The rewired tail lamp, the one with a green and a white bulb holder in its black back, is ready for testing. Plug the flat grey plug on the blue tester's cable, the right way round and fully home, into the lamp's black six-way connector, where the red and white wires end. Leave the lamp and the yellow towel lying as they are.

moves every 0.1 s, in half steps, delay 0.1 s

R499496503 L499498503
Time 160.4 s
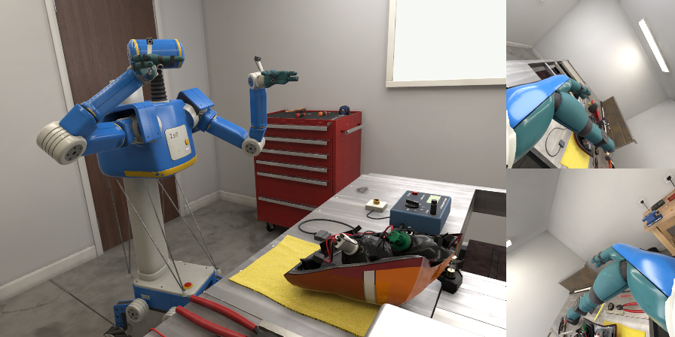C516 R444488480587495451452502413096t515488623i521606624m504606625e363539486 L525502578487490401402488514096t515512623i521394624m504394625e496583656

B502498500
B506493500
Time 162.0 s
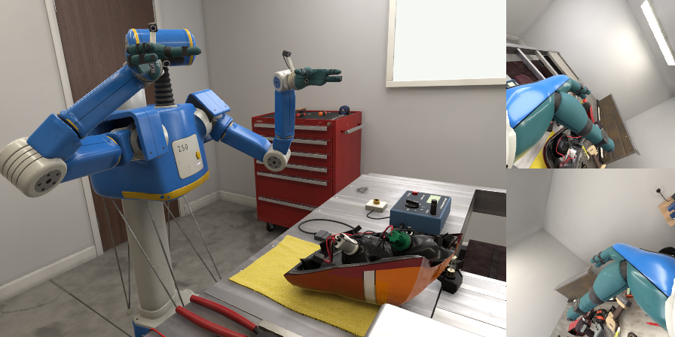C516 R467488407587496450450502413096t515488623i521606624m504606625e384539419 L549502504486491401402488516096t515512623i521394624m504394625e520583586

B541452498
B537456498
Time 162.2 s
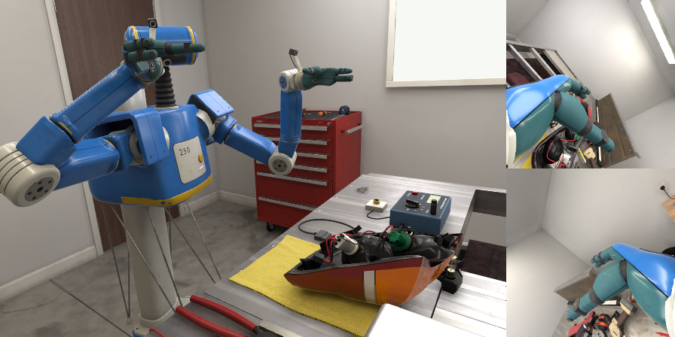C516 R471488394586495450450502413096t515488623i521606624m504606625e388539405 L553502490485490402402488516096t515512623i521394624m504394625e524583572

B534460499
B530465499
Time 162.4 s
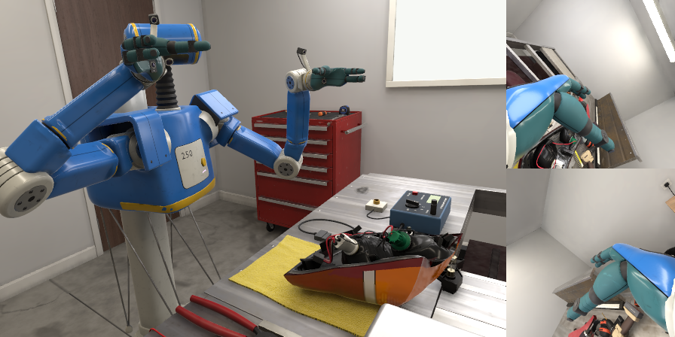C516 R475488382586496450450502414096t515488623i521606624m504606625e392539393 L557502478485491402402488516096t515512623i521394624m504394625e529583560

B525471499
B520477499
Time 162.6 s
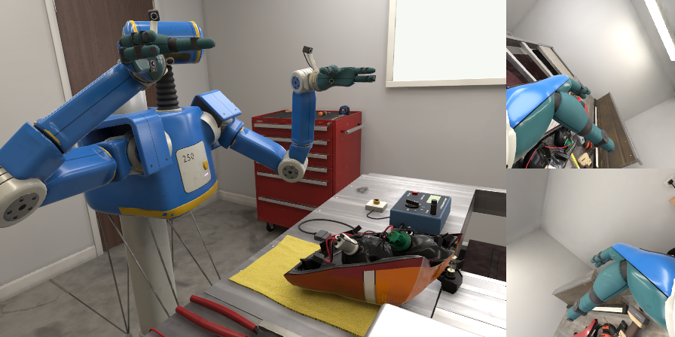C516 R477488372586496450450502414096t515488623i521606624m504606625e395538383 L560502468485491402402488516096t515512623i521394624m504394625e532583549

B515482499
B510489500
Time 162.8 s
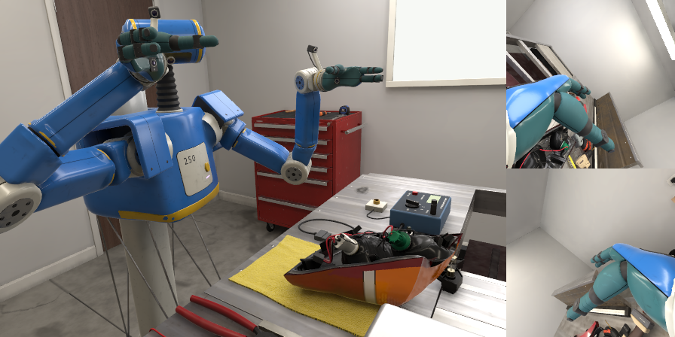C516 R479488366586496450450502414096t515488623i521606624m504606625e397538376 L562502462485491402402488516096t515512623i521394624m504394625e534583543

hold
hold
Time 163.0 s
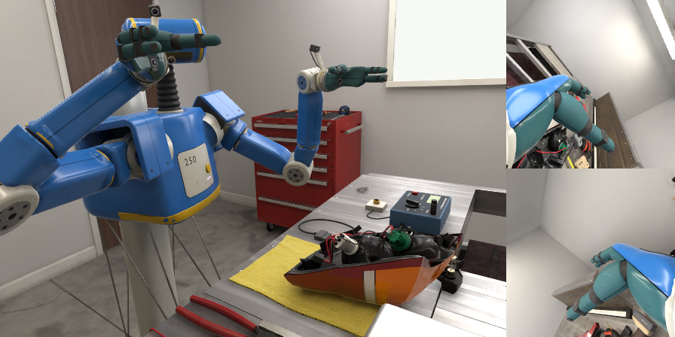C516 R480488364586496450450502414096t515488623i521606624m504606625e398538373 L563502460485491402402488516096t515512623i521394624m504394625e535583539

hold
hold
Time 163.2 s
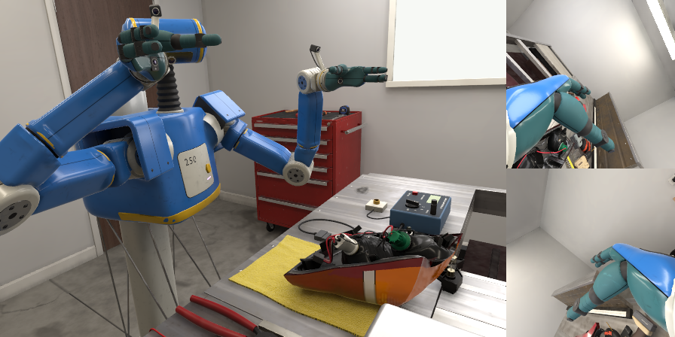C516 R480487365586495450450502414096t515488623i521606624m504606625e399538372 L563502461485490402402488516096t515512623i521394624m504394625e536583539

hold
hold
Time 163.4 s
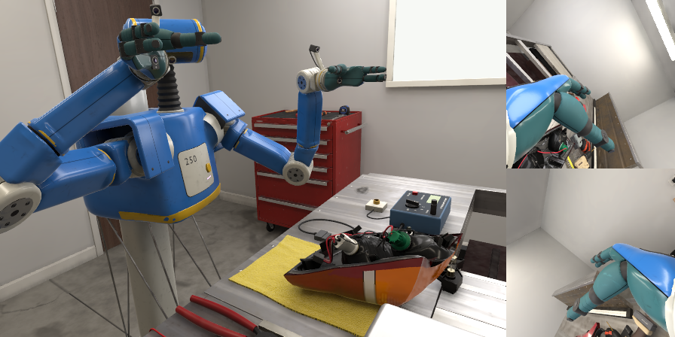C516 R480487366586495450450502414096t515488623i521606624m504606625e399538372 L563502461485490402402488516096t515512623i521394624m504394625e536583539

hold
hold
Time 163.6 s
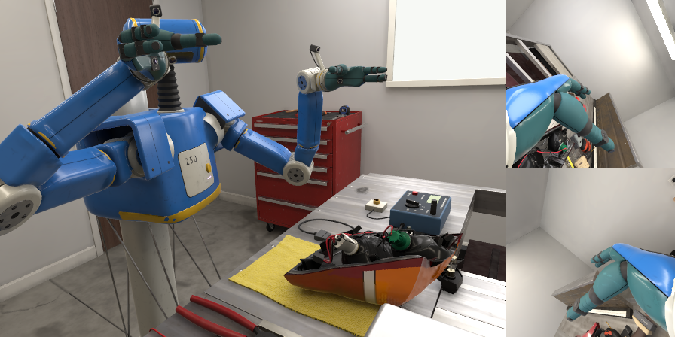C516 R480488365586496450450502414096t515488623i521606624m504606625e399539372 L563502460485490402402488516096t515512623i521394624m504394625e535583539

hold
hold
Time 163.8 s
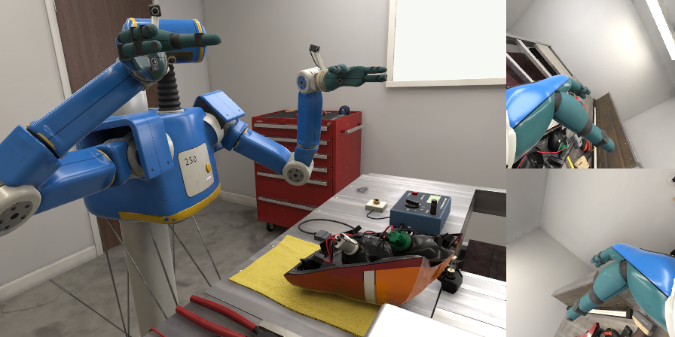C516 R480488365586495450450502414096t515488623i521606624m504606625e399539372 L563502460485490402402488516096t515512623i521394624m504394625e535583539

hold
hold
R503496503498498501500
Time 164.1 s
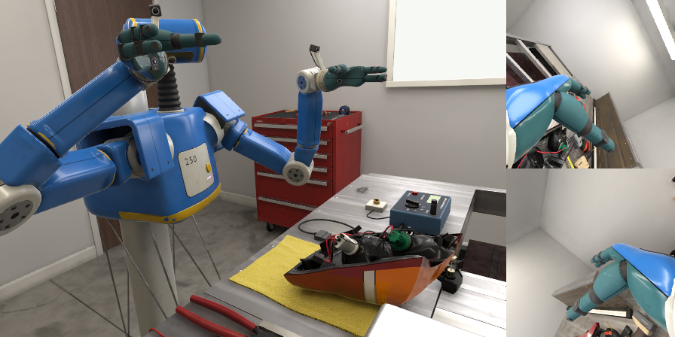C516 R480488365586495450450502414096t515488623i521606624m504606625e399539372 L563502461485490402402488516096t515512623i521394624m504394625e535583539

R511494502497496503500
R520494503493494505500
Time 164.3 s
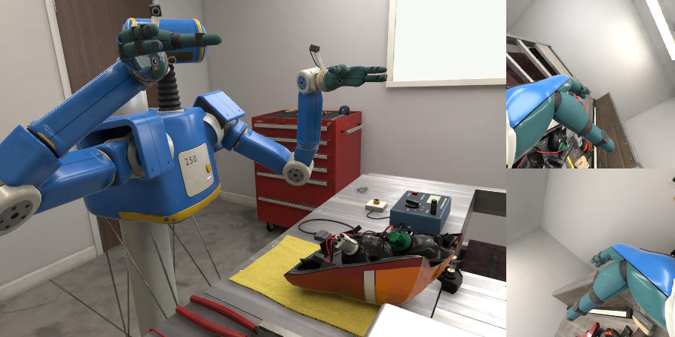C516 R480488365587495450450502413096t515488623i521606624m504606625e399539372 L563502460485490402402488516096t515512623i521394624m504394625e535583539

R532494505490490506500e507504497
R543494505488486509500e513506495
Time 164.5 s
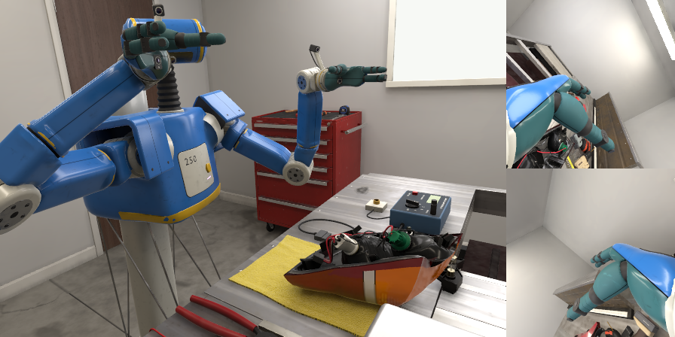C516 R482487365588496452452499412096t515488623i521606624m504606625e399538372 L563502461485490402402488516096t515512623i521394624m504394625e535583539

R551492504485484512500e511502496
R559494507482480514500e512502498
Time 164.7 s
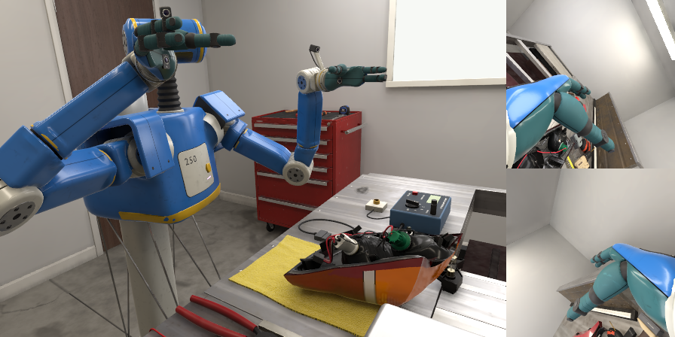C516 R487487365590497456456494410096t515488623i521606624m504606625e400539372 L563502461485490402402488516096t515512623i521394624m504394625e535583539

R566496511478478515500e513506495
R573496512474476516500e518502495
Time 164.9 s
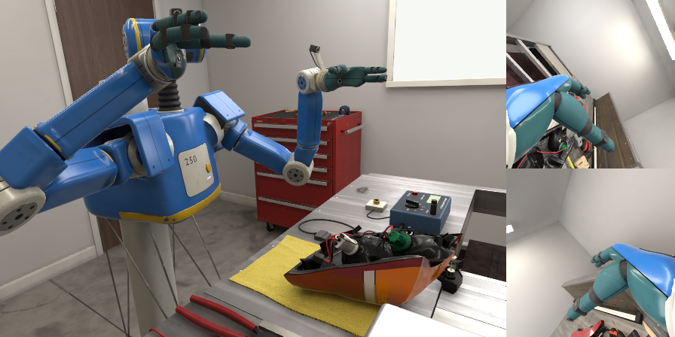C516 R494487366593499463463486408096t515488623i521606624m504606625e401539372 L563502460485490402402488516096t515512623i521394624m504394625e536583539

R579502517471474520500e518500495
R583508521467472519500e520500497
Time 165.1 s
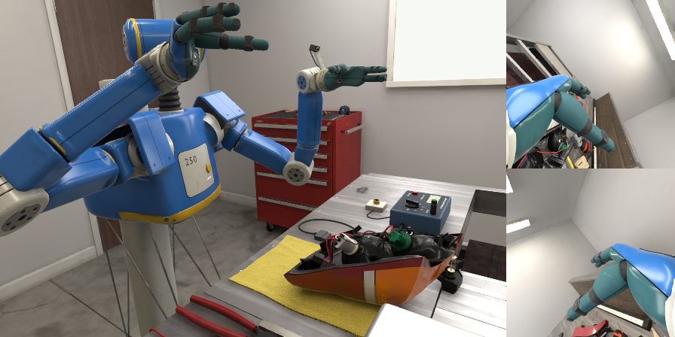C516 R502487367596502471472475407096t515488623i521606624m504606625e403538371 L563502461485490402402488516096t515512623i521394624m504394625e536583539

R587512526465470520500e519506493
R587518531461468521500e519502495
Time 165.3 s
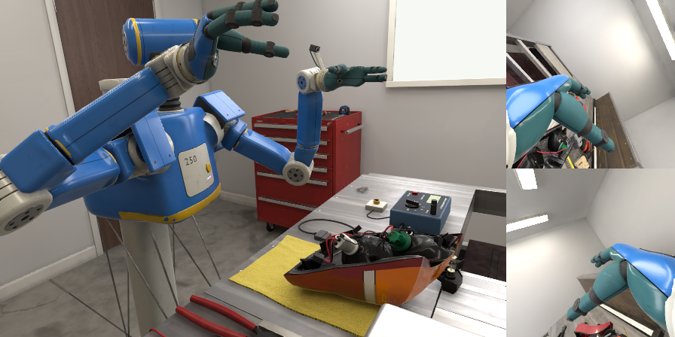C516 R511488369598506480484462409096t515488623i521606624m504606625e405538371 L563502461485490402402488516096t515512623i521394624m504394625e535583539

R586526535457466521500e522502496
R586536540452464521500e522502496
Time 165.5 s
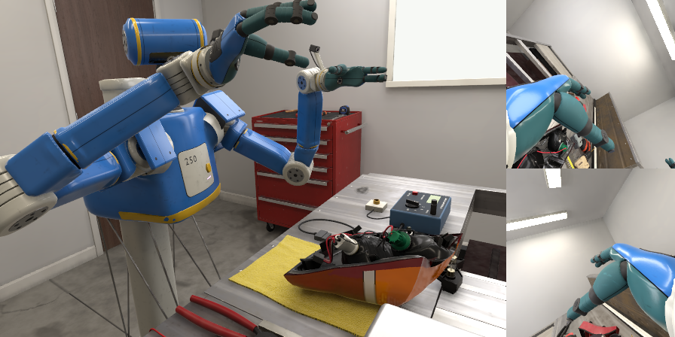C516 R521490372599512490497449414096t515488623i521606624m504606625e407538370 L563502460485490402402488516096t515512623i521394624m504394625e535583539

R581546544452464521500e522498496
R574558548450462519500e520496497
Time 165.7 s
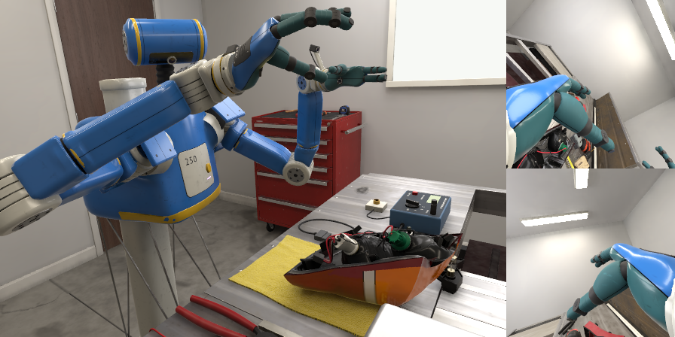C516 R530495376598519499512436425096t515488623i521606624m504606625e409538370 L563502460485490402402488516096t515512623i521394624m504394625e536583539

R567568551447460518500e520496497
R558576555446458516500e525496497
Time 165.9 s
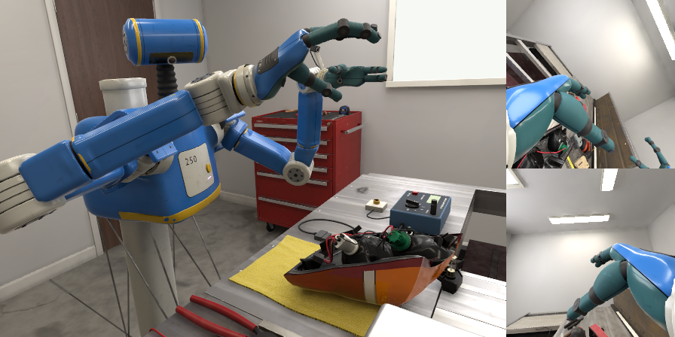C516 R539501382596527508527424440096t515488623i521606624m504606625e412537369 L563502460485490402402488516096t515512623i521394624m504394625e536582539

R546568564449454513500
R531546580459446505500
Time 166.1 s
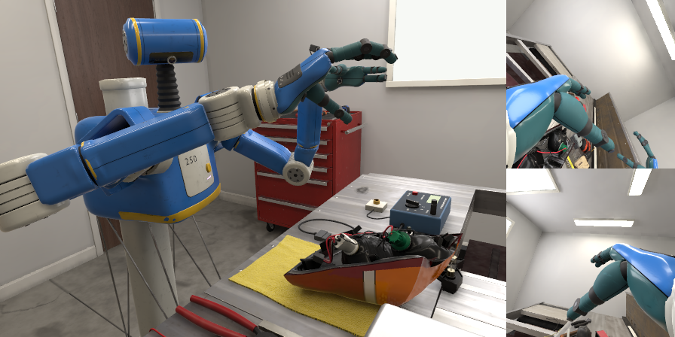C516 R545510387592536516539416461096t515488623i521606624m504606625e414536369 L563502461485490402402488516096t515512623i521394624m504394625e535583539

R516524597468440500500
R502522606470438501500e542486499
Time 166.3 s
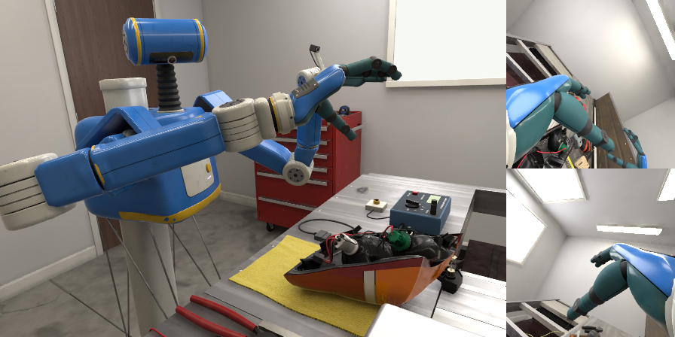C516 R549516396587541527547413483096t515488623i521606624m504606625e417536369 L563502460485490402402488516096t515512623i521394624m504394625e535583539

R491530604468438506500e540484499
R483546594465440514500e543484501
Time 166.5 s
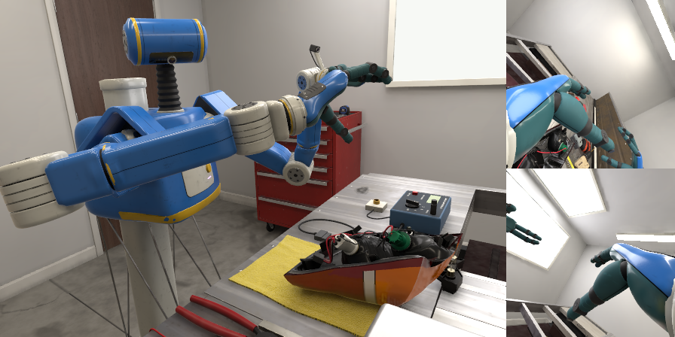C516 R549519407579545541548412504096t515488623i521606624m504606625e421535369 L563502460485490402402488516096t515512623i521394624m504394625e535583539

R476558582465442520500e546484502
R468566566464446524500
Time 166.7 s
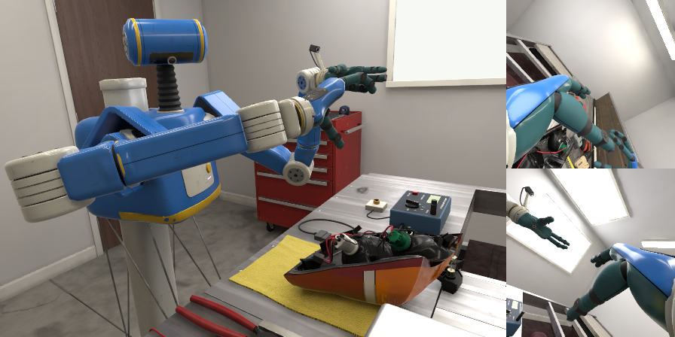C516 R547524417567554551548416526096t515488623i521606624m504606625e426533369 L563502461485490402402488516096t515512623i521394624m504394625e536583539

R460568547461450528500
R456570530460456530500
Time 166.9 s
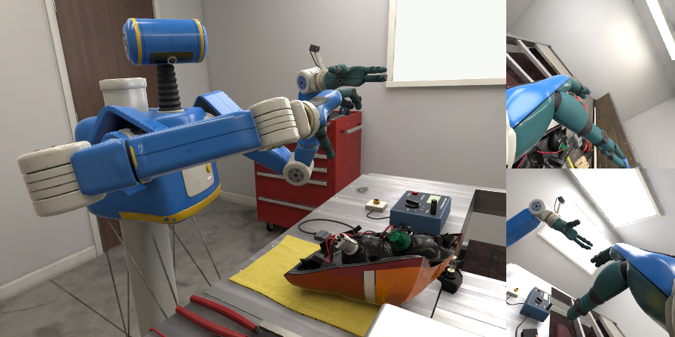C516 R543532425551566555548425546096t515488623i521606624m504606625e430531369 L563502461485490402402488516096t515512623i521394624m504394625e536583539

R454566514461462532500e535472508
R452562499462466534500e533470509
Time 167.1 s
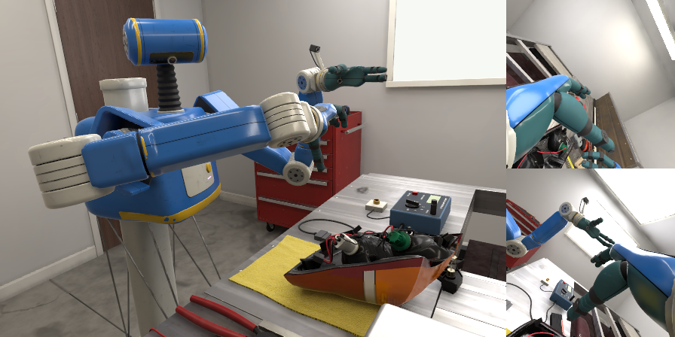C516 R538540428535579551546438564096t515488623i521606624m504606625e434529370 L563502461485490402402488516096t515512623i521394624m504394625e535583539

R453554488462470534500e531472509
R455544479463476531500e525472510
